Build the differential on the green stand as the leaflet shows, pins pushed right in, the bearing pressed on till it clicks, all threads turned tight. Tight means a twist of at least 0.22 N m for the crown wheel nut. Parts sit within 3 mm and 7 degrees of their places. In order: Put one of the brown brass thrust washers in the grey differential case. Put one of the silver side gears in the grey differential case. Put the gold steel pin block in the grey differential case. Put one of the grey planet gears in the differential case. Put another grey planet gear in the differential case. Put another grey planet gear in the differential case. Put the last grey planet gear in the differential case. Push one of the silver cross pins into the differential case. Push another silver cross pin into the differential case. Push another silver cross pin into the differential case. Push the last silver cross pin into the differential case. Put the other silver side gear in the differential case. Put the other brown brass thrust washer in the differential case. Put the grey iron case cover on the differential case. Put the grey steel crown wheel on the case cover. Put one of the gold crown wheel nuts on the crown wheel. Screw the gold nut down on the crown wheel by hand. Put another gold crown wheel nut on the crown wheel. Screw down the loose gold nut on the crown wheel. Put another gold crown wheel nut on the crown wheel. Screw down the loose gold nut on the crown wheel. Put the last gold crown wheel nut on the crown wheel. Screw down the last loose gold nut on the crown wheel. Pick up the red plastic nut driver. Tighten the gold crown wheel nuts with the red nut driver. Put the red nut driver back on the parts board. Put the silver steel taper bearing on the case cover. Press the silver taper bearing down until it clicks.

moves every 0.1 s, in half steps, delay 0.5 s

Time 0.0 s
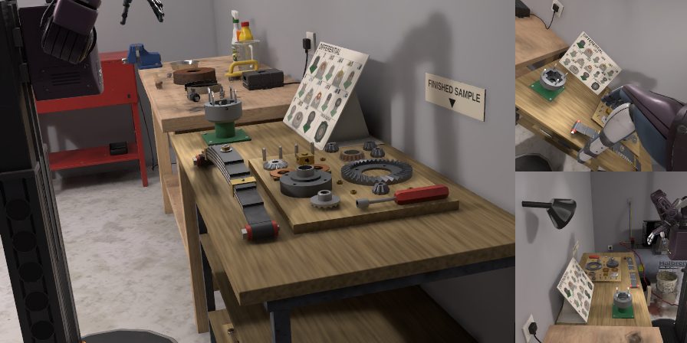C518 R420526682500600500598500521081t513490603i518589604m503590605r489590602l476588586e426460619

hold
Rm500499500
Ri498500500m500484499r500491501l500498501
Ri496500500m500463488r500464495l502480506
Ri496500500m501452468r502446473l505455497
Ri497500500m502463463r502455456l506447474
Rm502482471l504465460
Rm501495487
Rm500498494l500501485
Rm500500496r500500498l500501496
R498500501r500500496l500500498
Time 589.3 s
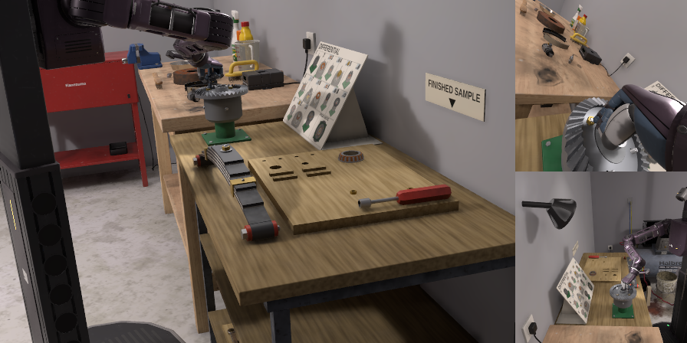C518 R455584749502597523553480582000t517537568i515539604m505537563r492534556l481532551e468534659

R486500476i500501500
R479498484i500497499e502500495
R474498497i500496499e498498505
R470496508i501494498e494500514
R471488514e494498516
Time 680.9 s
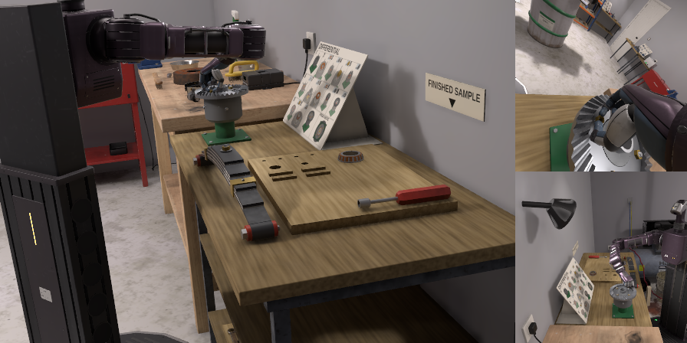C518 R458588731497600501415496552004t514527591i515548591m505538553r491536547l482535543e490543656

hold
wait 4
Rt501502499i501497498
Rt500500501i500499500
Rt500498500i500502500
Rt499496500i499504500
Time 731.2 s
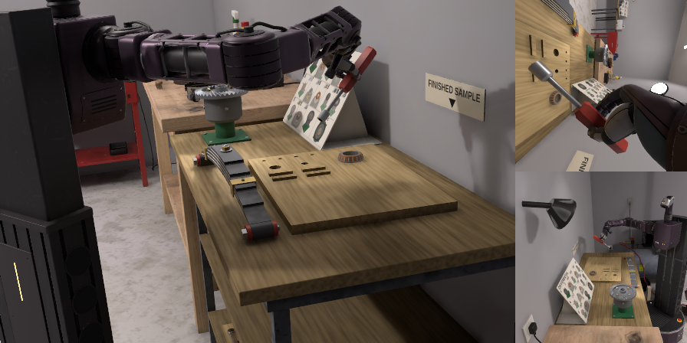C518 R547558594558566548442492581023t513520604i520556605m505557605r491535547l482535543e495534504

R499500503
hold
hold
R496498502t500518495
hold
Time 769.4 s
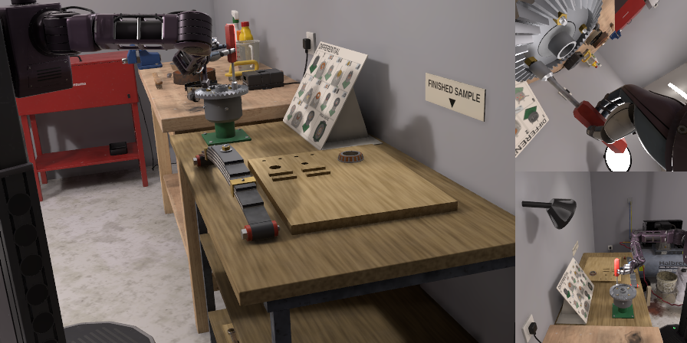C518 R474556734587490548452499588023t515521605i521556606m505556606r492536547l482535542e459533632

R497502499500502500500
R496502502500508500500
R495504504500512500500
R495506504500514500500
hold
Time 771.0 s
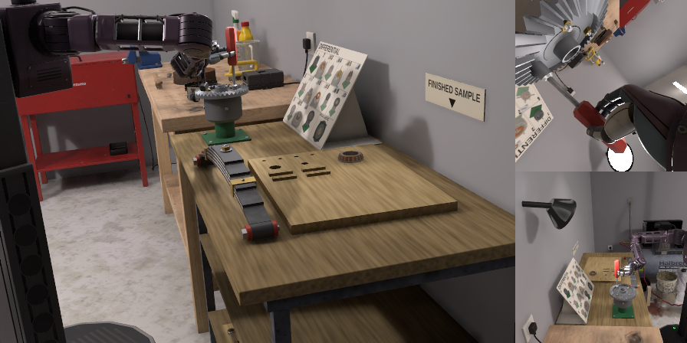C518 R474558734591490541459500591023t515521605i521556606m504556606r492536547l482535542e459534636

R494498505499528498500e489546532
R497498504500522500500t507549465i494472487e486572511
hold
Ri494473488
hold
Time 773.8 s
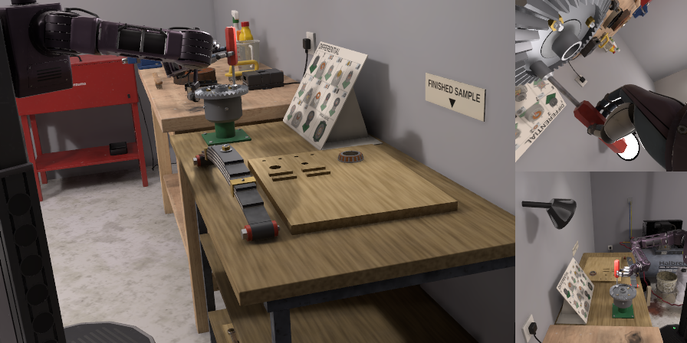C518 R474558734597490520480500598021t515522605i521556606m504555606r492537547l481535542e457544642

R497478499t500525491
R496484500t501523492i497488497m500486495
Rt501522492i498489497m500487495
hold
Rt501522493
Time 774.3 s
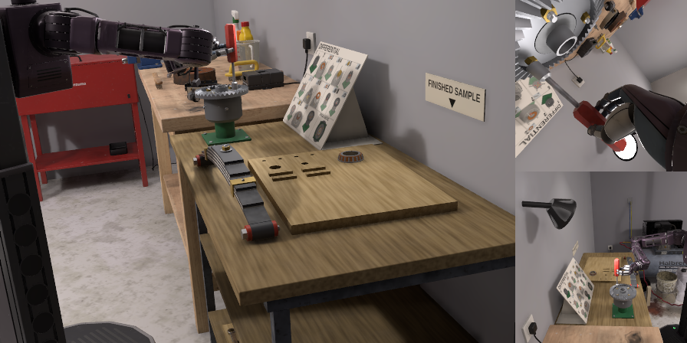C518 R474555734597490524476499597022t514522604i522556606m505557607r492537547l481535542e458542640

Rt501521493m500488495
hold
Ri497490498m500488496
Rt502521494
Ri498490497
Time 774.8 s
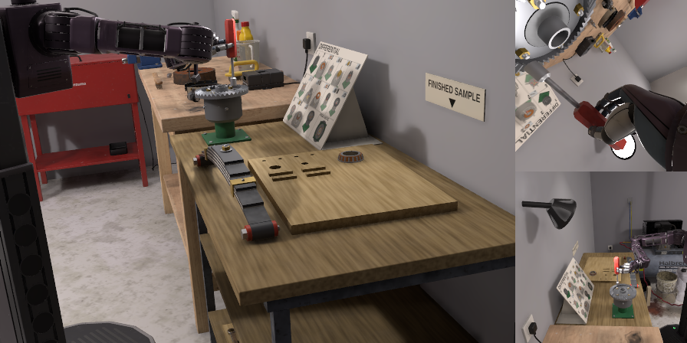C518 R474553734597490524476499597022t513522604i522556606m504557607r492537547l481535542e458541640

Ri498489497
hold
R498498501499498498500
R499498498500486500500
R500498496500474500500e504474462
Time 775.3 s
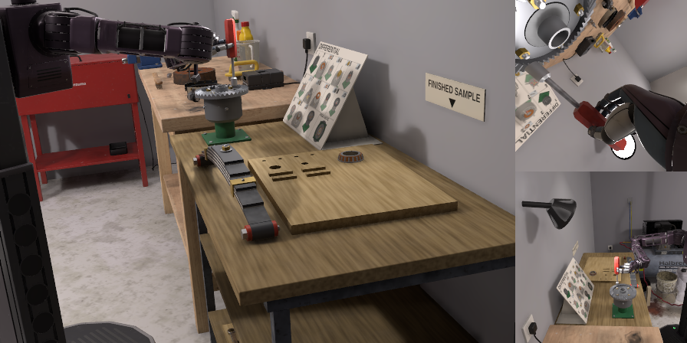C518 R474553734597490524476499597023t514521605i521556606m504557607r492537547l481535542e458541640

R499498494500466500500e504460458
R499498494503462501500
R500498496503460501500
R502498495500458500500
R502498495500458500500
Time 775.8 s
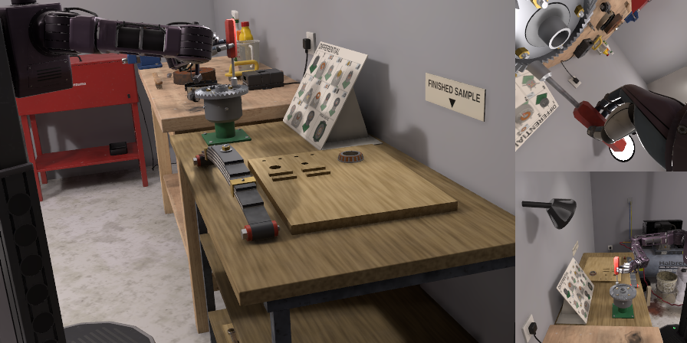C518 R474553734594489532467499594023t514521605i521556606m504556607r492537547l481535542e458539636

R502498495501460502500
R502500495501466502500
R503500496500472500500
R502500499500474500500
R500498500502468499500
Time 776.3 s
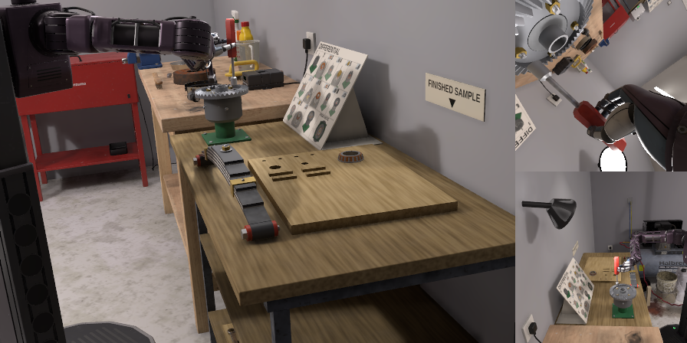C518 R474552734577489563436498577023t515521605i521556606m504556607r492537547l481535542e457537624

R499498498502462499500
R499500498500458500500
R501500497499460503500
R501500497499464503500
R501498497500470500500
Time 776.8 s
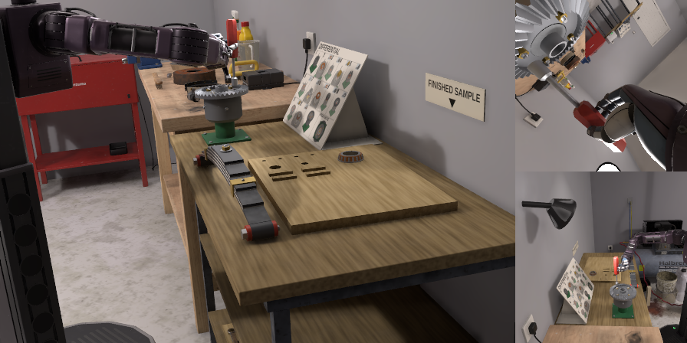C518 R476552734557489581418497557023t515521605i521556606m504556607r492537547l481535542e457537622

R499498498500482500500
R496498502500492500500
hold
R496498500
hold
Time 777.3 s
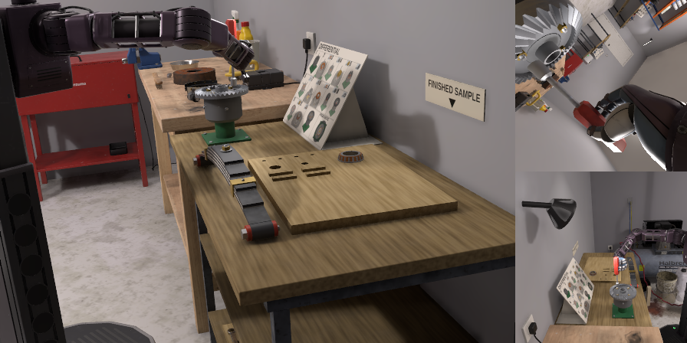C518 R476553733528489595404496527023t515521605i521556606m504556607r492537547l481535542e459530630

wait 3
R495504503500506496500
R493510503499512494500
R494514501499510494500
R496512500
hold
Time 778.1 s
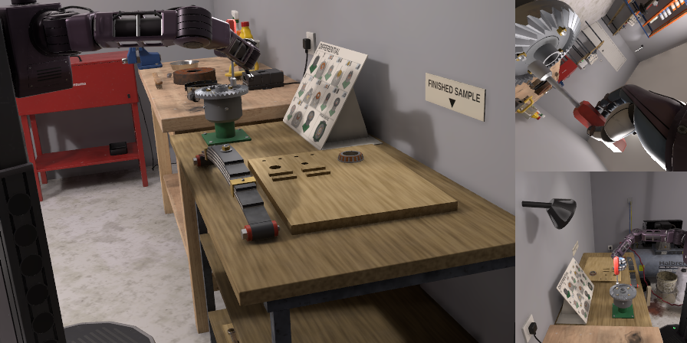C518 R476553733524489596403496524023t515521605i521556606m504556607r492537547l481535542e459530632

hold
R497498499
hold
hold
hold
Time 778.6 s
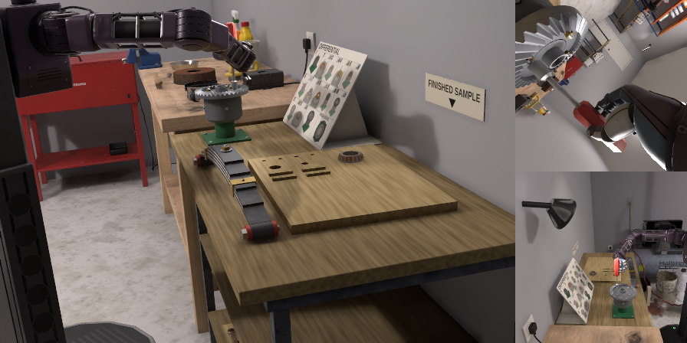C518 R475556733529488595404499530023t515521605i521556606m504556607r492537547l481535542e459531630

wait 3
R498498501500490500500
R498500501500484500500
R498500501500486500500
R498502501
R497502499500502500500
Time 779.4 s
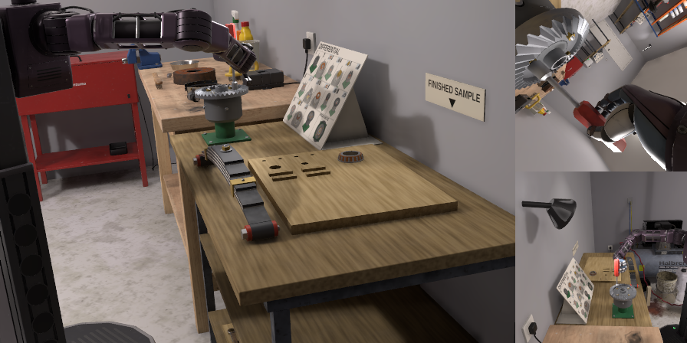C518 R475556733529488595404499529023t515521605i521556606m504556607r492537547l481535542e459531630

R496502500
R496502500499500498500
R498502501499496498500
R498502501500500500500
R496504500500508500500
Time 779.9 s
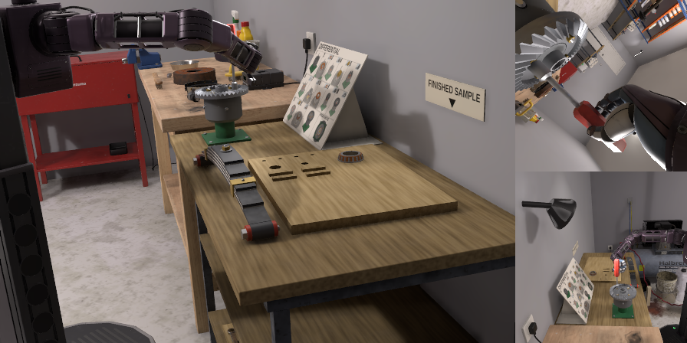C518 R475557734522489597402499522023t515521605i521556606m504556607r492537547l481535542e459532634

R494506501500514500500
R494506501500514500500
R496504500
Re500496500
hold
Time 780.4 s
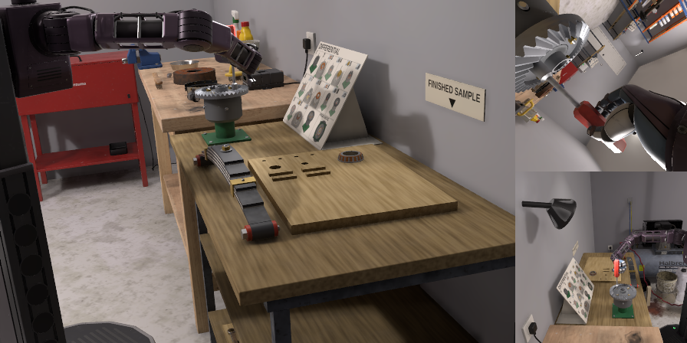C518 R475557734523488597403499523023t514521605i521556606m504556607r492537547l481535542e459532633

hold
hold
hold
hold
hold
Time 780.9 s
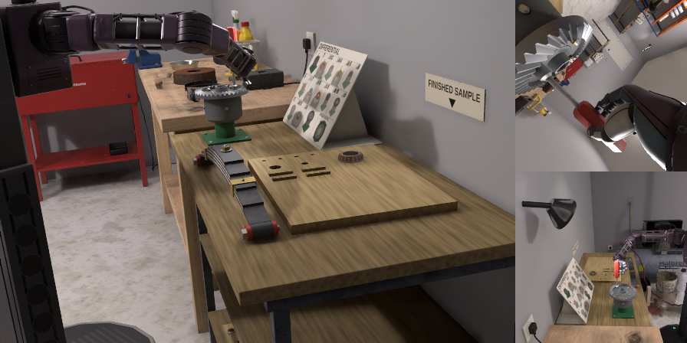C518 R475558734529488595404499529023t515521605i521556606m504556607r492537547l481535542e459532631

R496498502500502500500
Rt502521493
hold
R497498499
Rt502526490i498487496m500487494l501500501
R496498500500508500500t505541479i496479492m500479489r500499501
R494498501500518500500t507550466i494472487m500472484
R492498502502524499500t507550465
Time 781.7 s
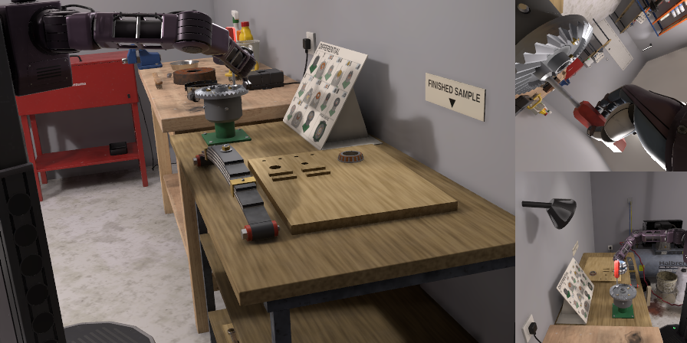C518 R475558734530489595405499530023t515521605i521556606m504556607r492537547l481535542e458532631

R490496503502526499500m502473485r499500499
R493498503500528500500m500473484
R493498503500528500500t506550464
R495498503500524500500
R495500503500520500500
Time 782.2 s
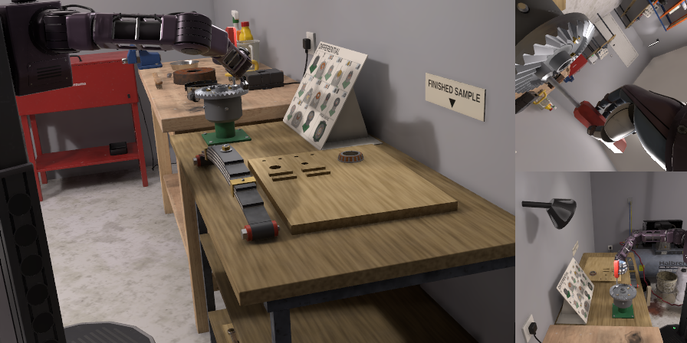C518 R475558734540488591408499540021t515522605i522555606m504556606r492536548l482535543e458534628

R496500502500512500500i493475488m499475486l500501499
R498500501500506500500
hold
hold
Rm500476487
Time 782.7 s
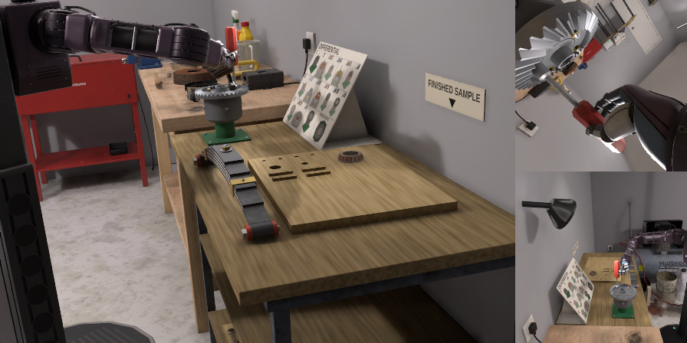C518 R475558734557488582418499557021t516520605i523554605m505554605r491536547l482535543e457540623

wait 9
R499498503500512500500
R497498504500522500500t506552463m500477488e488542494
R497498504503524501500
R497500504502520499500e488540497
R499500503500512500500
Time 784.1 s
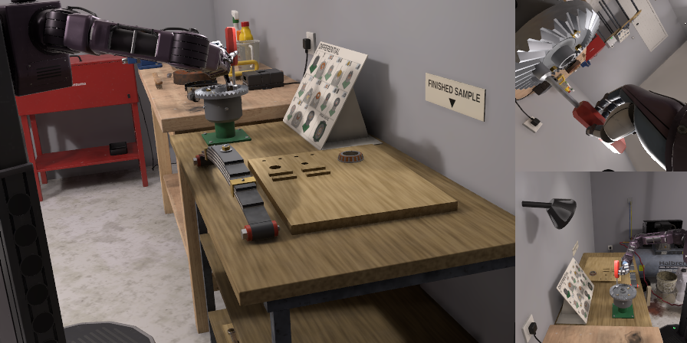C518 R474558734559488580420500560021t516520605i522554605m504554605r491536547l481536542e456542622

R500500500
Re497506499
hold
hold
hold
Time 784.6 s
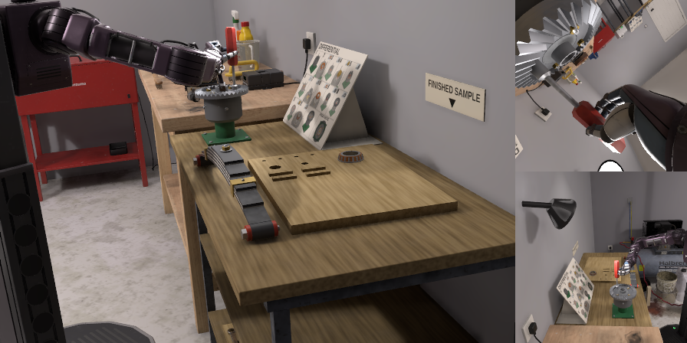C518 R474558734570488570429499570021t516520605i522554605m506554605r491536547l481536542e453552622

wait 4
R502502499
hold
hold
R501502502500504500500
hold
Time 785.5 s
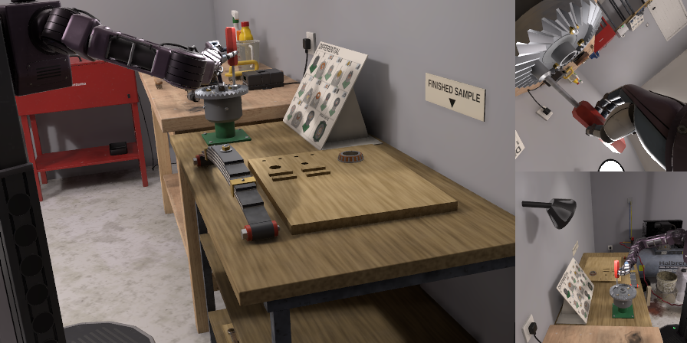C518 R474558734570488570429499570021t516520605i522554605m506554605r491536547l481536542e453552622

hold
R501500502500508500500
R501502502500512500500
R499502503500516500500
R499502503500514500500
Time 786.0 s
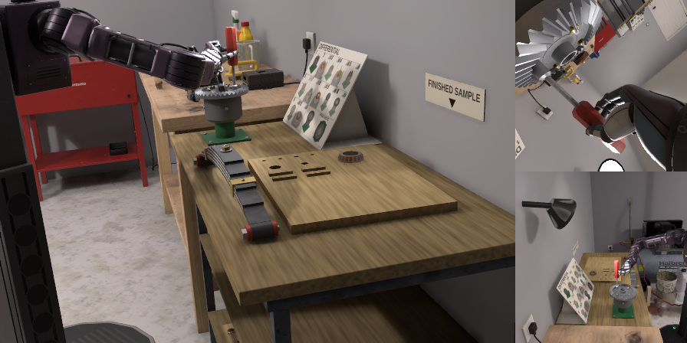C518 R474558734570488570430499571021t516520605i522554605m506554605r491536547l481536542e453552622

R501502502500510500500
Rt505552462i494476489m498478489
hold
hold
R501500502500506500500
